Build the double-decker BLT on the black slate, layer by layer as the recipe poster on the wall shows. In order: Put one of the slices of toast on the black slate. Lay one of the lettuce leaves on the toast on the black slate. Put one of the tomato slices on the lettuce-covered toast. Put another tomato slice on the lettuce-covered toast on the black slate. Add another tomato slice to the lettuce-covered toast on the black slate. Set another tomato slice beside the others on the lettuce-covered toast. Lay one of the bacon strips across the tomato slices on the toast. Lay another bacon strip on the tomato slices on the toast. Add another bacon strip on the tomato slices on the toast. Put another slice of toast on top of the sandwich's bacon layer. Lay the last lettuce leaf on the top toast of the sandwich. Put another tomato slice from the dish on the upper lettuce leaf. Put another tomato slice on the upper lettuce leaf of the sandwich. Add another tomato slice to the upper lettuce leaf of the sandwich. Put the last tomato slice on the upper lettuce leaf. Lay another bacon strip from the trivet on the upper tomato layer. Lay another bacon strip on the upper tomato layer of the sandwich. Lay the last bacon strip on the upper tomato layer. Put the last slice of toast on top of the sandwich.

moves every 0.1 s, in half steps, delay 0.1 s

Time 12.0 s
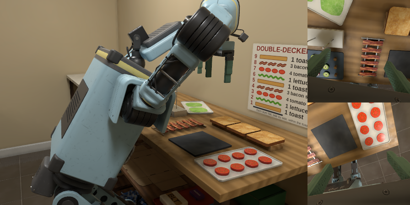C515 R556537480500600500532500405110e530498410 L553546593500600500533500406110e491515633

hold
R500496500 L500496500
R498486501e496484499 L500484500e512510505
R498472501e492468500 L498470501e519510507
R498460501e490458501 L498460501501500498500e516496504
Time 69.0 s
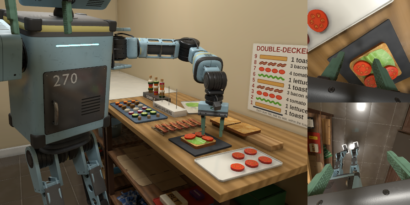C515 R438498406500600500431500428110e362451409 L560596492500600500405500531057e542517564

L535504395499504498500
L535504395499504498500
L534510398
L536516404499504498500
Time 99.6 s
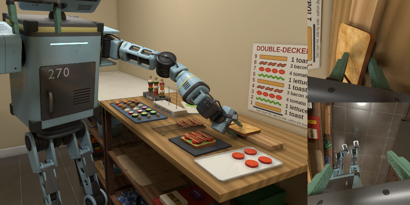C515 R418498446500600500431500427110e342451449 L596604532572559536447581474040e515534566

L494494495504500493500
L495494497504500493490
L495494497503500491500
L495496497504500493500
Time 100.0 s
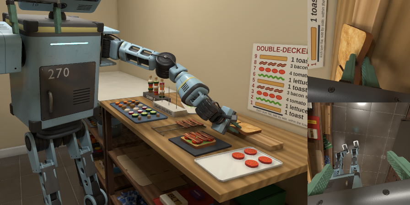C515 R418498446500600500431500428110e342451449 L596602532576554538452584476011e515535565

L498496499503500495500
hold
hold
hold
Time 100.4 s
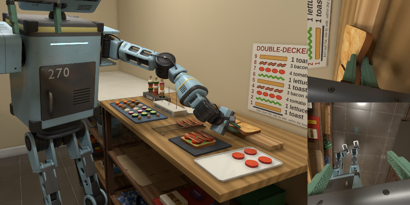C515 R418498446500600500431500428110e342451449 L595602531578550538455587478011e514535565

L501492502
L503482503
L507466504
L512454505
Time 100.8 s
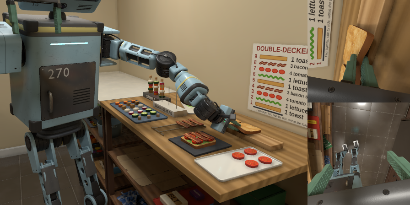C515 R418498446500600500431500427110e342451449 L596598532578550538455587478011e516532567

L513440502
L511430495e511454509
L502430485
L488436474502498499500
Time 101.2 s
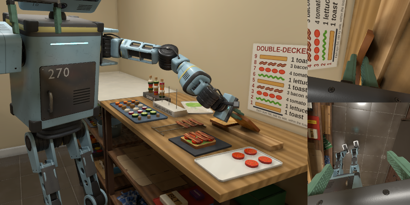C515 R418498446500600500431500427110e342451449 L598585531578550538455587477011e518525569

L469450461502498499497
L452460452500498500495
L434472449500498500503
L421480453500498500500e492478475
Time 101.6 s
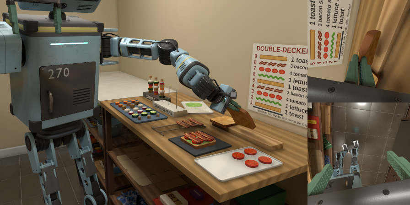C515 R418498446500600500431500428110e342451449 L590575523577550540456587477006e518519567

L411488462500498500500
L411492475
L412500487500498500500
L419504495500496500500
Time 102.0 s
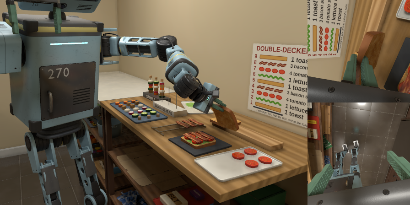C515 R418498446500600500431500427110e342451449 L570573515577550540456587477011e517515564

L434506503
L450508507
L467508508501498502500
L481506506e499496498
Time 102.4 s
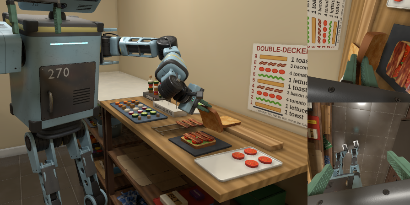C515 R418498446500600500431500427110e342451449 L557574516576550541456587476011e517515564

L492504502
hold
L500500500
hold
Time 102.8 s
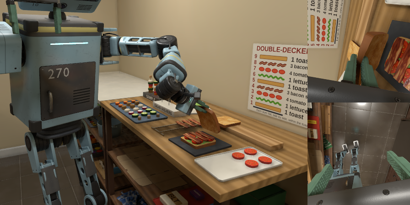C515 R418498446500600500431500427110e342451449 L556574516576550542456586476011e517514564

hold
hold
hold
hold
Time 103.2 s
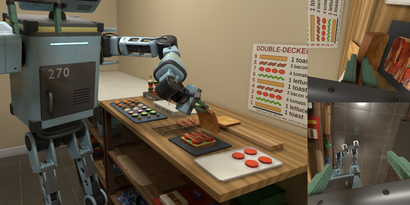C515 R418498446500600500431500428110e342451449 L555574516576550542456586476011e517514564

hold
hold
hold
hold
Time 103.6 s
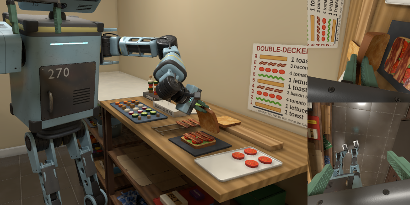C515 R418498446500600500431500428110e342451449 L556574516576550542456586476011e517514564

hold
hold
hold
hold
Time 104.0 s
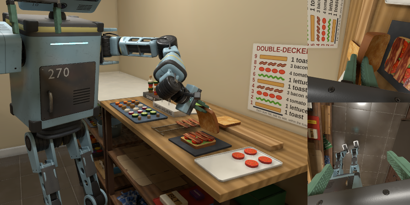C515 R418498446500600500431500428110e342451449 L556574516576550542456586476011e517514564

hold
hold
hold
hold
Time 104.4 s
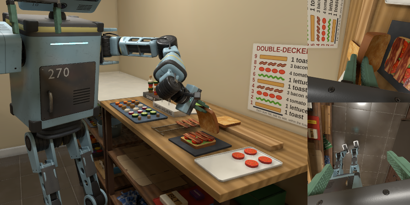C515 R418498446500600500431500428110e342451449 L556574516576550542456586476011e517514564

hold
hold
hold
L511514501
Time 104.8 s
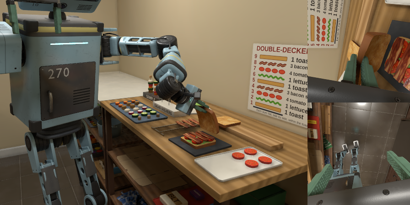C515 R418498446500600500431500427110e342451449 L556574516576550542456586476011e517514564

L515526500
L495530491499500502500
L471528480495500506500
L452532473494500508500
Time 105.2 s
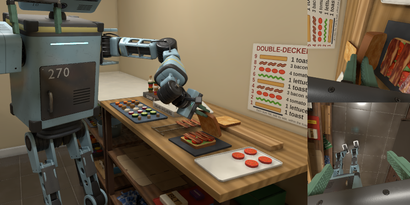C515 R418498446500600500431500428110e342451449 L554580514575552541454585475011e516518562

L443542471495500510500
L444554475495500512500
L452562479493500512500e485530479
L466560485493500511500e489526485
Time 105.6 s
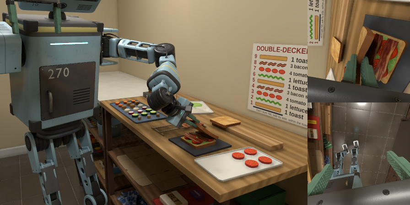C515 R418498446500600500431500428110e342451449 L543592509570560539447580471010e513525557

L477550492494500508504
L491528498497500505500
L502500501499500502509
L502494501
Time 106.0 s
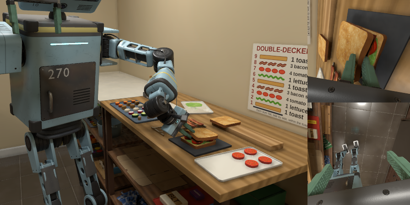C515 R418498446500600500431500428110e342451449 L540598508567564537444577469021e512528556

L498498499
hold
L498498499
hold
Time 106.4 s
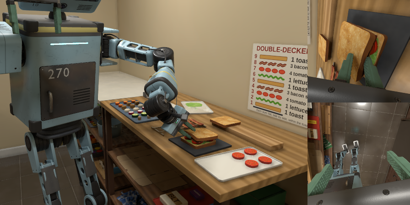C515 R418498446500600500431500428110e342451449 L540598508567564537444577469024e512528556

hold
L478492488
L461482481500502500522
L475458499498504507500
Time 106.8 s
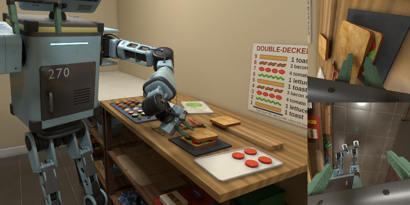C515 R418498446500600500431500428110e342451449 L535596505567564537444577469032e511527554

L503440530494506516500
L527446563493506519500
L538464585495506518500e541458609
L540476592494506516500e533464615
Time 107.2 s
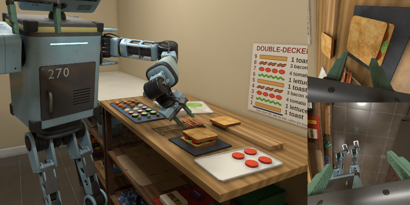C515 R418498446500600500431500427110e342451449 L539585517560574531433568470046e520518572

L537478595494506514500e524472620
L534486598496506514500e513482619
L534490598498506513500e504486618
L533492601497504511500e493490617
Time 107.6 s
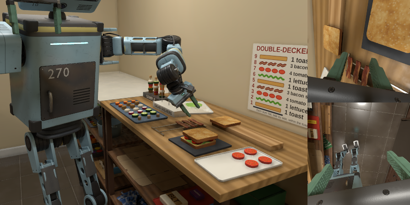C515 R418498446500600500431500427110e342451449 L547581538553581525425559471046e523513598

L531496601495504512500e485494615
L530494600495504512500
L526500601498504513500
L526500601497504511500
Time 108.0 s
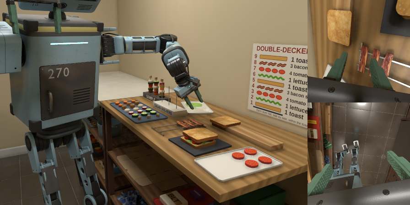C515 R418498446500600500431500427110e342451449 L554581561546586521418551472046e518513623

L526500601495506512500
L525500603495506512500
L523502604497504511500
L521504604497504511500
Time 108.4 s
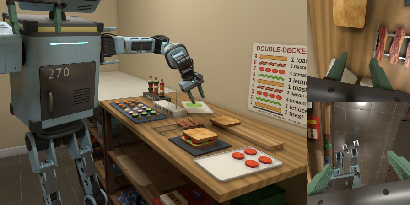C515 R418498446500600500431500427110e342451449 L559581581540590517414543473046e510514640

L520506602497504511500
L519508603497504511500
L517510604495506512500
L517510604495506512500e453510545
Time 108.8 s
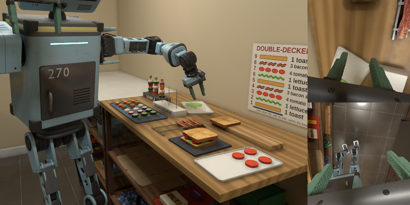C515 R418498446500600500431500428110e342451449 L564583606531594512409533476046e496516657

L515512606497504511500e458514536
L513514605497504511500e464512527
L512514603495506512500e471506521
L510518603496506514500e479504515
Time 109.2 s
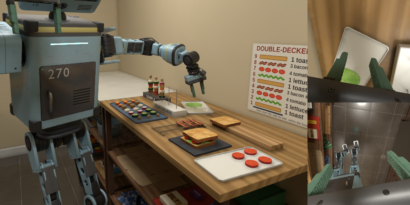C515 R418498446500600500431500428110e342451449 L567586629522597508405524478046e488518663

L508522604498506513500
L505526601495506512500
L501532600496506514500
L500540596496506516500
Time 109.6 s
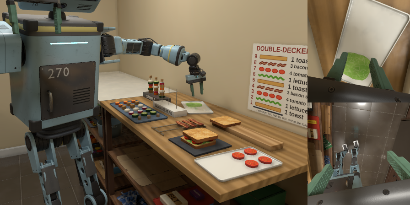C515 R418498446500600500431500427110e342451449 L568590649514599504403514481046e487518664

L496550585495508518500
L493552561494508516500
L496544535497506511500
L498526515
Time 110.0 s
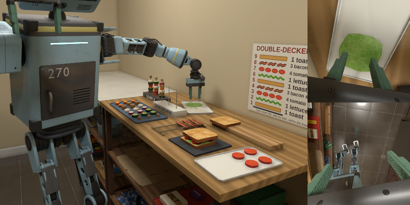C515 R418498446500600500431500427110e342451449 L567601665502600500401501486046e493518659

L499508504501500502500
L498500501
hold
L500502500
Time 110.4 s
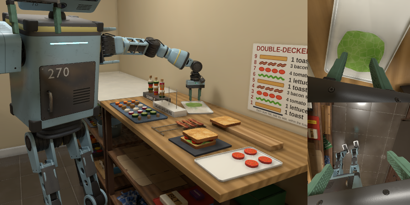C515 R418498446500600500431500427110e342451449 L567603667500600500401500487046e496518657

L499512498500498500500
L497522497500496500500
L498528499500496500500
L498526501
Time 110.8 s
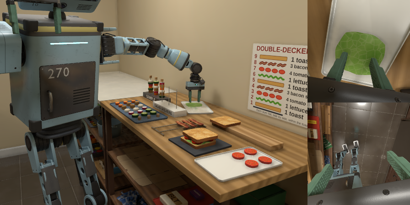C515 R418498446500600500431500427110e342451449 L567606666500600500401500485046e497518656

L498520501
L500512500
hold
L500504500
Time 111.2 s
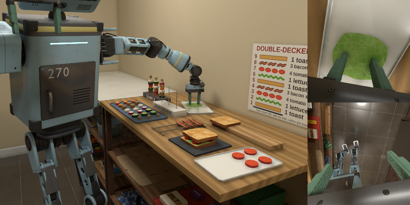C515 R418498446500600500431500427110e342451449 L567609666500600500401500485045e499519654

hold
L500504500500500500493
hold
hold
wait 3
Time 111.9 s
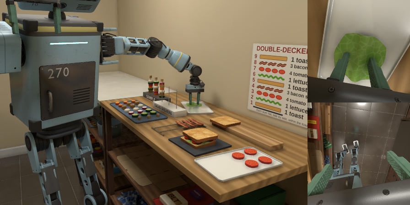C515 R418498446500600500431500428110e342451449 L567609666500600500401500484039e499519654

L498504501500500500490
L498504501500500500490
L500504500500500500490
hold
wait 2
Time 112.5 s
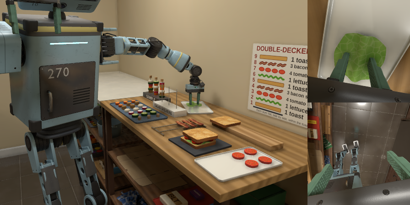C515 R418498446500600500431500427110e342451449 L567609666500600500401501484035e499519654

L498504501498500501490
L498504501498500501490
L498504501500500500490
L498504501500500500490
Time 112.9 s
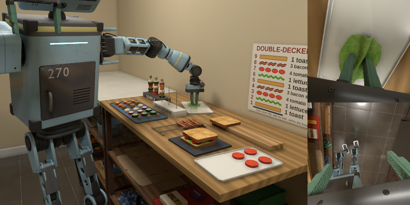C515 R418498446500600500431500428110e342451449 L567609666500600499401500484019e499519654

L500504500500500500494
L500504500500500500495
hold
hold
